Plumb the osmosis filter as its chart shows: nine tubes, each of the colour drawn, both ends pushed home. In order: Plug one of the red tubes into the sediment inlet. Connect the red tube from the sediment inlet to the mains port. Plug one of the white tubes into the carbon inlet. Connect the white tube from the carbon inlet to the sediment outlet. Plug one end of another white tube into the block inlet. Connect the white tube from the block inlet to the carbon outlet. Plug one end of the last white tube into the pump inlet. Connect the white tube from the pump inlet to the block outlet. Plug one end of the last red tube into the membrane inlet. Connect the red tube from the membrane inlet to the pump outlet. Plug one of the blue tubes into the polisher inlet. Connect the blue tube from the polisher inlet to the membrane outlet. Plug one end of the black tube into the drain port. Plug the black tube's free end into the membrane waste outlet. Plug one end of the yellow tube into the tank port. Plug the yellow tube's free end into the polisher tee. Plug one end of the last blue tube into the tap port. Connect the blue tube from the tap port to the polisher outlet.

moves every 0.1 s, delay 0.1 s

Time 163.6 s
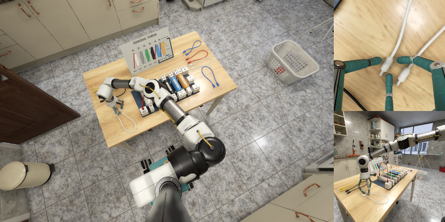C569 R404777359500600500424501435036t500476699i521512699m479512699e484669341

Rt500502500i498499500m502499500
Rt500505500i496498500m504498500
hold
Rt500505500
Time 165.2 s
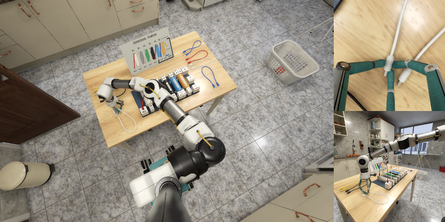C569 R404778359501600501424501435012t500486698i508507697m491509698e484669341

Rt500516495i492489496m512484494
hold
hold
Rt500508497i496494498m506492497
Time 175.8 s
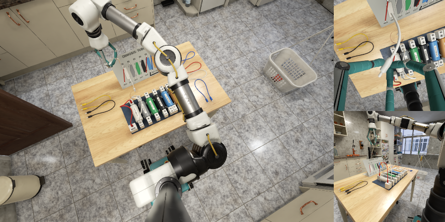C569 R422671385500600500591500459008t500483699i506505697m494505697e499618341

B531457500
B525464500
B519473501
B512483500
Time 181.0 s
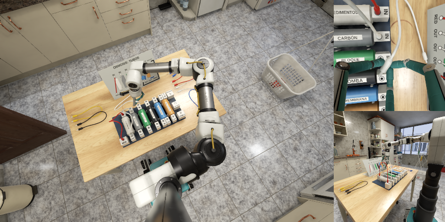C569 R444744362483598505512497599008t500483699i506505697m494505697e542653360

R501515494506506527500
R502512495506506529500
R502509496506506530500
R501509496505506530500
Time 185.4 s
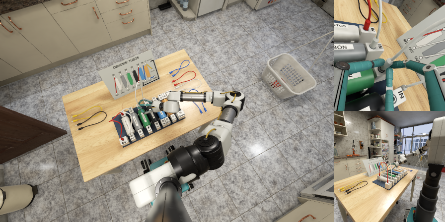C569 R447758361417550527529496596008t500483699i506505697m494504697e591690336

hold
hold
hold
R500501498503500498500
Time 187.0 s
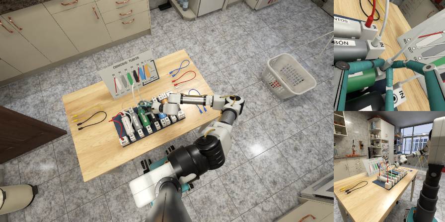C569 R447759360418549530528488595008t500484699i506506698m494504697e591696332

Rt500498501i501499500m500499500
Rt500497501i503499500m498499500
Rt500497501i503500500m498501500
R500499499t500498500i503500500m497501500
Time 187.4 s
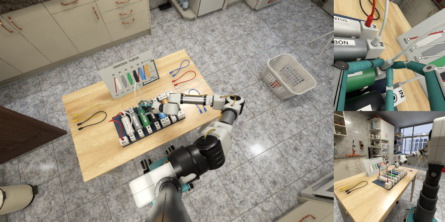C569 R448759360419550530528488595011t500481699i506507698m494504697e591695332

Ri503500500
Rm498501500
R499498498500500499500
R498492498499500496500
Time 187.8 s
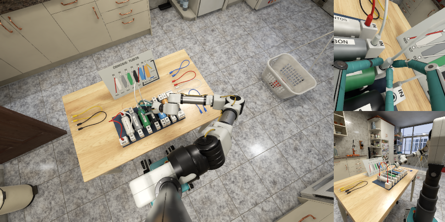C569 R448759360419550530528488595016t500479699i510507698m492505697e591695332

R496485497498500492500m498501500
R494478497494500485500m499500500
R493476497491500477500t500501500i502501500m498501500
R492477497489500471500t500502500i505502501m496502501
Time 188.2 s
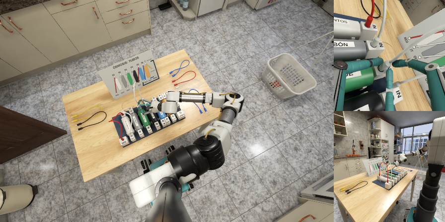C569 R447756360423557529527488595017t500479699i510507698m490506697e589692335

R491481497488500468500i505502501m495503502
R491486497488499467500i504501501m495503502
R492491498488499467500
R492493499488500467500
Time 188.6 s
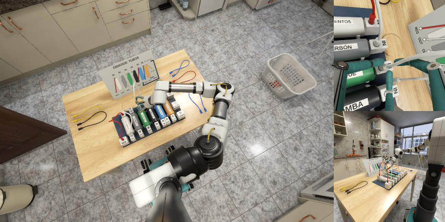C569 R446752359447582520524492597023t500481699i515509699m485509699e573685347

R492495500488500468500
R492496501488500468500
R492496501489500469500t500502500i499499500m502499500
R494497500492500478500t500504500i497498500m504498500
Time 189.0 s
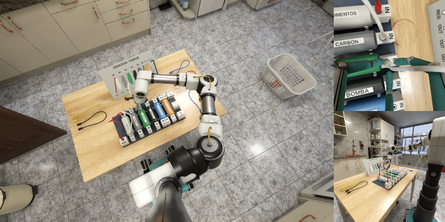C569 R446751358485599505521498598024t500481699i516509699m484509699e542678356

R496497499496500488500t500504500
Rt500504500i497498500m504498500
Rt500504500i497498500m504498500
Rt500504500i497498500m504497500
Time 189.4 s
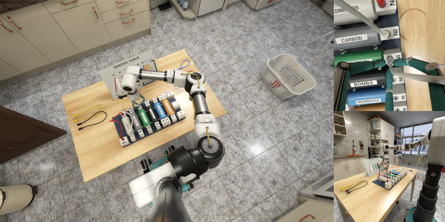C569 R447751358500600499521501598015t500486699i512507699m488507699e536677357

Rt500504500i497498500m504497500
Rt500504500i497498500m504497500
Rt500504500i497498500m504498500
Rt500504500i496498500m505498500
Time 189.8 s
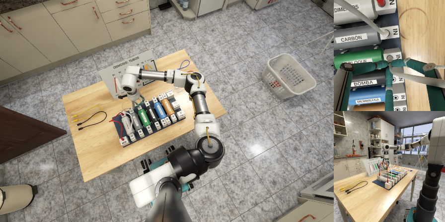C569 R447751358500600499521501598006t500491699i510505699m492504700e535677357

Rt500504500m505498500
Rt500505500i495498500m506497499
Rt500506500m503499499
R500500499t500506500i494497500
Rt500511496i487493495m514492494
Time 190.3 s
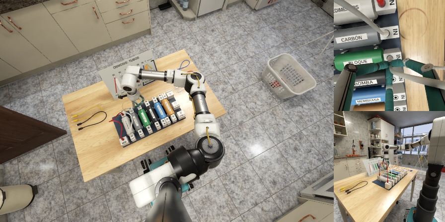C569 R446750358500600500521500598003t500495701i509505701m493505701e535677357

Rt500531484i462478478m539477477
Rt500548470i442466456m558466455
Rt500554464i437463446m564463445
R500501499i439465448
R500504499
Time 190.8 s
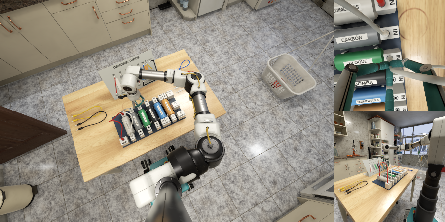C569 R447751358500600499521501598000t500497699i506504699m495502699e535677357

R500509499m561465448
R501515499t500552466
R501521499
R502526500t500552467i440465450m561466449
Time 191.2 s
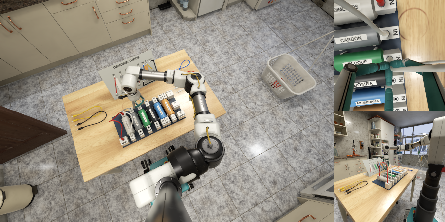C569 R446752359499600500521500598000t500496698i506503698m495501698e535678357

R502528500t500552468i440466451m561466450
R502524500
Ri440467453m561468452
hold
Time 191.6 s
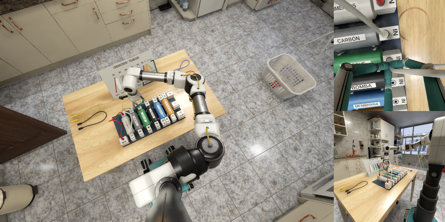C569 R445754360499600500521500598000t500495697i506502696m495500696e534679358

R502521500
R501513499
R501504499
R501503499
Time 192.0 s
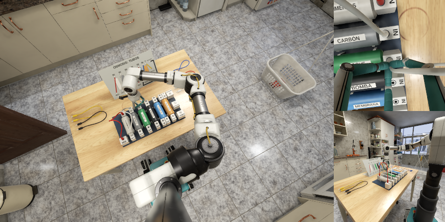C569 R445754360499600500521500598000t500495696i506502696m495500696e534679358

R501503499
hold
hold
hold
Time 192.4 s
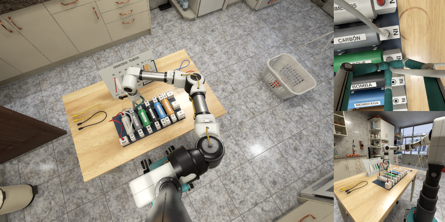C569 R446753359500600500521500598000t500495697i506502697m495500697e535678357

R501500499
R500496499
R500495499
R500497499
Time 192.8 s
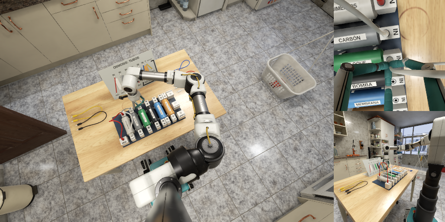C569 R447753359500600500521500598000t500495697i506502697m495500697e535678357

R500502499
R500506499
R500504499
R500501499t500549472i441467454m560468453
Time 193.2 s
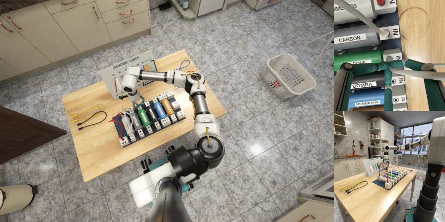C569 R447753358500600500521500598000t500495697i506502697m495500697e536678357

R500500499t500540480i453474469m548475469
Rt500514495i480490492m519492492
Rt500495502i503503502m496505502
Rt500491502i506505502m492507502
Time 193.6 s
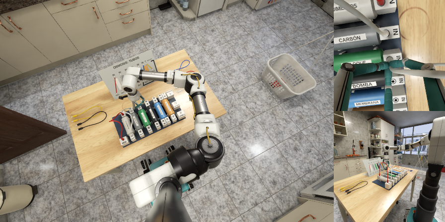C569 R447753358500600500521500598000t500494698i507502698m495500698e536678357

Rt500491502i506506502m492509502
R500501499t500495501i505506502m494509502
Ri501502500m498502500
R500497498t500497500i503501500m498500500
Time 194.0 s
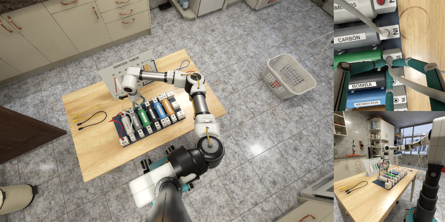C569 R447753358500600500521500598017t500485699i512508700m487508700e536678356

R500490499t500492500i507503500m494502500
R499481499t500491500i508504500m492504500
R499470499
R501464498500501500500t500502500i499499500m501499500
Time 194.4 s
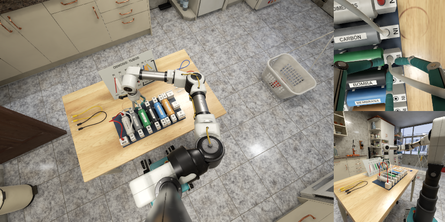C569 R447751358500600500521500598030t500478700i519511700m482511700e536677357

R508460499500504500500
R518462499499508501500
R534466500497516502500
R548473501495523503500
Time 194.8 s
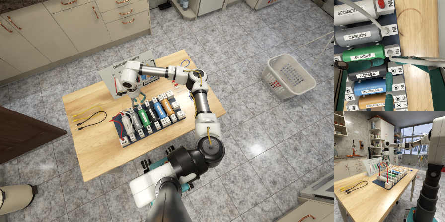C569 R449739358499600500525501597027t500480700i518510700m483510700e538672358

R561482503493531503500
R568488505491536503500
R566493508490539503500
R558496512489540502500
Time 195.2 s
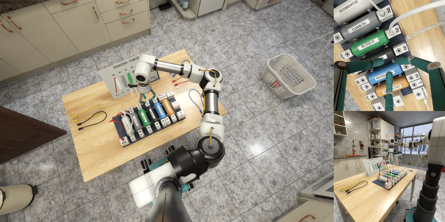C569 R467732359494600494554508584027t500480699i518510700m483510700e559670356

R544498515489541502500
R530499519488540501500
R512499523487540500500
R497500527486540499500
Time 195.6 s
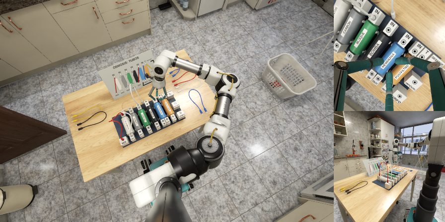C569 R482731363486598485585519548027t500480699i518510700m483510700e577671350

R479501530486539498500
R465502532485539497500
R452504534485538497500
R443507534485537496500
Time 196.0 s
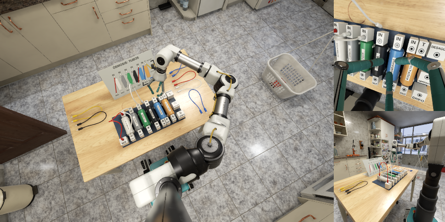C569 R478731373479595477598522502027t500480699i518510700m483510700e572673351

R442511531486534496500
R447513526488529497500
R460513518491521498500
R473511511494514499500
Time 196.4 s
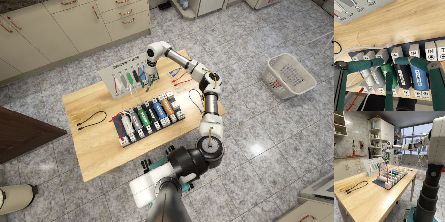C569 R458735384472591469589513457027t500480699i518510700m483510700e550676356

R486507505497508499500
hold
hold
R500499499501500500500
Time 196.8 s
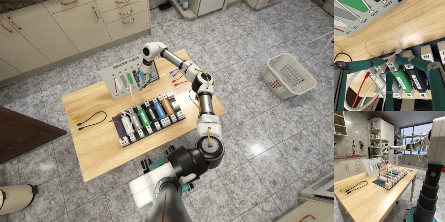C569 R453737387470590468585510448027t500480699i518510700m483510700e546677356

hold
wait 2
R499504494501506498500
R498510490501513496500
R498518484502522495500
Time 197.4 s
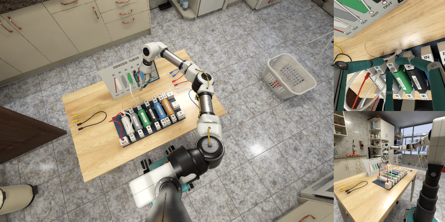C569 R453738387470590469584510447027t500480699i518510700m483510700e547677356

R498522480502527494500
R498526477503531494500
R497528475503532494500e520506495
R497526477503530495500
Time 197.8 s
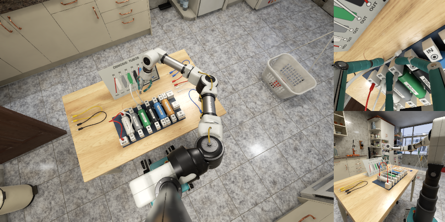C569 R452745382469593480567507426027t500480699i518510700m483510700e553680354

R497522480502527496500
R498516486501520498500
R498510490501514498500
R499505494500508499500
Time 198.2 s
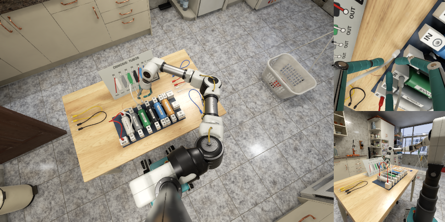C569 R451754376469595493540506409027t500480699i518510700m483510700e558682353

R499502497
hold
R500499499
hold
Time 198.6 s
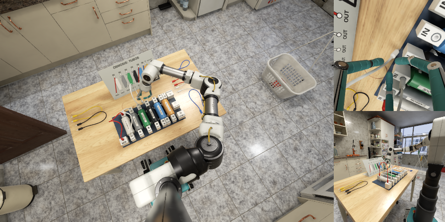C569 R451755376469595495534506406027t500480699i518510700m483510700e558682353

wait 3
R500499499
hold
hold
R497507498
R495516498501499500500
R493522497
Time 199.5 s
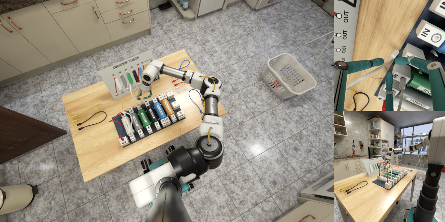C569 R451756376469595495534506406027t500480699i518510700m483510700e558683353

R492522498
R493516498
R495511498
R498506498
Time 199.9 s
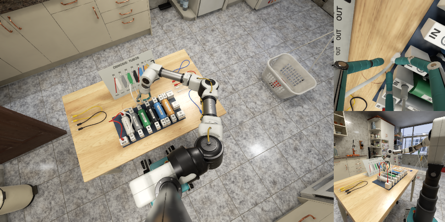C569 R448764375469595495535506406027t500480699i518510700m483510700e555686352

hold
Ri500502500
Rt500503500i497501500m503498500
Rt500505500i495499500m505497500
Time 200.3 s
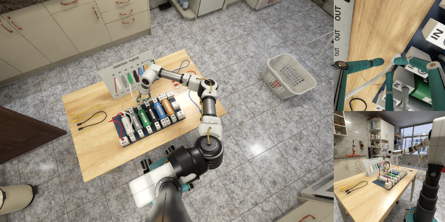C569 R448765375470595495535507406025t500480699i516507699m483510700e555686352

Rt500505500
Rt500505500i496499500m505497500
Rt500505500i496499500m505497500
Rt500505500i496498500m505497500
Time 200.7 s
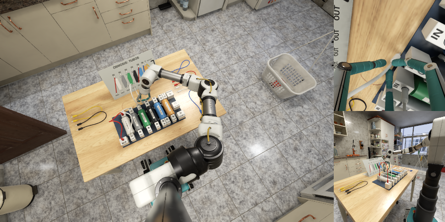C569 R448765375470595495535506406013t500487699i511506699m489506700e555687352

Rt500505500i496498500m505497500
Rt500505500i496498500m505497500
Rt500505500i496497500m505497500
Rt500506499i495497499m506497499
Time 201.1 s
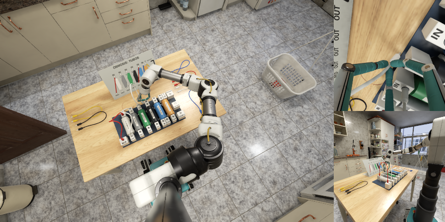C569 R448765375469595495535507406005t500491700i508505700m492504700e555687352

Rt500507499i494497499m503499499
Rt500503499i494496499
Ri494496499
Rt500507497i494496497m508495497
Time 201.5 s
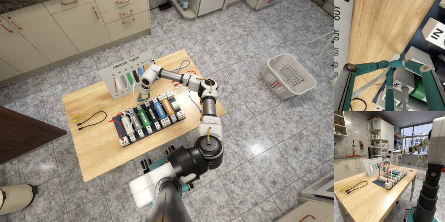C569 R448765375469595495535507406004t500492701i507504701m492505701e555687352

Rt500514495i486492493m516491493
Rt500520492i479488489m523487489
Rt500521492i477486489m525485488
hold
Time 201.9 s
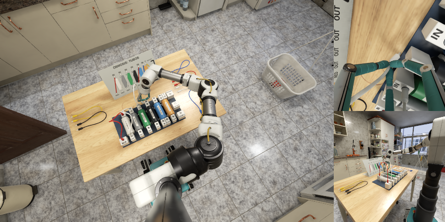C569 R448765375469595495535507406003t500493700i506503700m492505701e555687352

Rm525485488
hold
hold
hold
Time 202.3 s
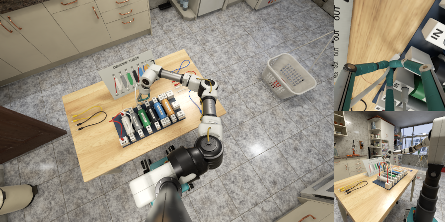C569 R448765375469595495535507406002t500493700i506502700m492505701e555687352

hold
hold
R500492499
R500484499
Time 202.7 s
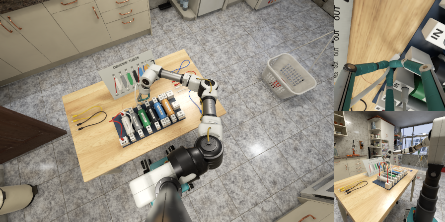C569 R448765375469595495535507406002t500493700i506502700m492505701e555687352

R500474499
R501467498
R502459498
R503454498500501499500
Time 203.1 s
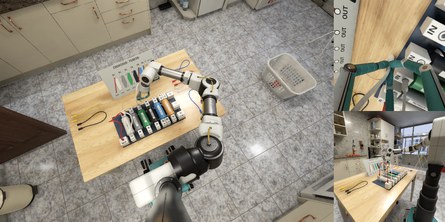C569 R448757375469595496535507406002t500493700i505502700m492505701e556684353

R506450496
R508449494500502499500
R510451494499502499500
R510453494
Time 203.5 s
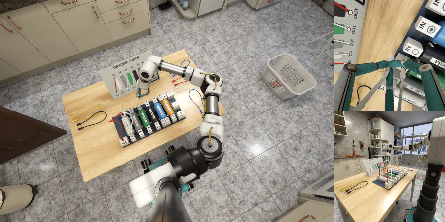C569 R451741374470595497533507406002t500493700i505502700m492505701e558678354

R509470494498502499500
R506480496
hold
hold
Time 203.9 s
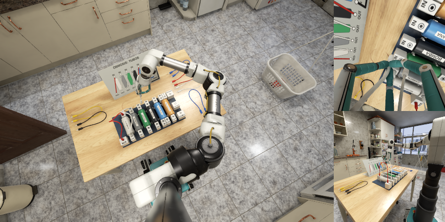C569 R454731373471596496531506405002t500493700i505502700m492505701e560672355

hold
hold
R499498498
hold
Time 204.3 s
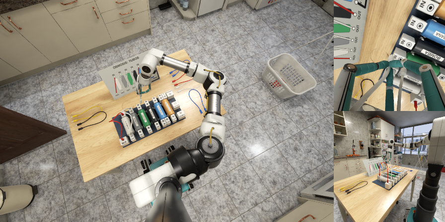C569 R454731373471596496531505405002t500493700i505502700m492505701e560672355

hold
R499498498
hold
hold
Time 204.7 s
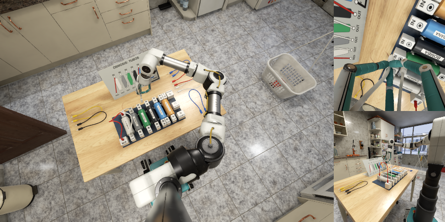C569 R454730373471596496531505405002t500493700i505502700m492505701e560672355

hold
R506490495500502499500
R513480491499504498500
R522469485499506497500
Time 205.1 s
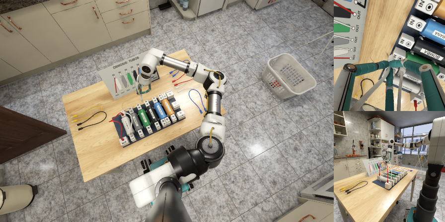C569 R455729372471596496530505405002t500493700i505502700m492505701e561672355

R528465480499507496500
R532465473498509496500
R533467467497511495500
R530472460497514494500
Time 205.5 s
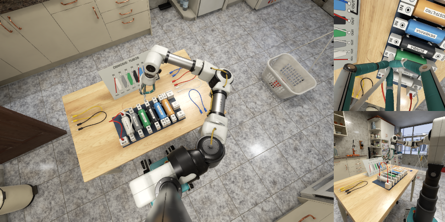C569 R464718365474597497522503402002t500493700i505502700m492505701e567667354

R524478453497515493500
R513485448497517492500e502488501
R502490444497517492500
R489495443497518492500
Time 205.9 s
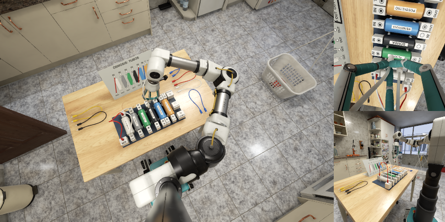C569 R471712350481598498504499400002t500493700i505502700m492505701e571663353

R479498443498518492500
R472503445498518493500
R467506447499517493500
R465513450499516494500
